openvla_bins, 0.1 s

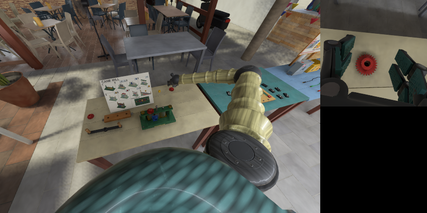R 131 -242 1165, -4 -6 100, 100 -4 4, 74. Base. Head -33 51. Camera 841, 0 -63 -78

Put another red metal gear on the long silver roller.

127 131 135 129 129 128 100 128 128 128 128 128
